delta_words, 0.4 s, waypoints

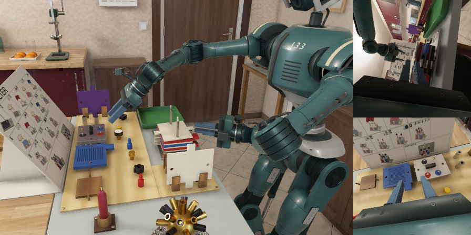R -213 406 895, -68 71 -17, -24 0 97, 44. L 89 452 913, -96 0 28, 0 100 0, 12. Base. Camera 522, 1 41 91, 100 -2 0

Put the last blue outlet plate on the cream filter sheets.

R left 1 down 59 near 32 tipnear 1 L left 2 up 26 near 36 tipaway 16 ccw 4 tipright 16 open 6 B500500500
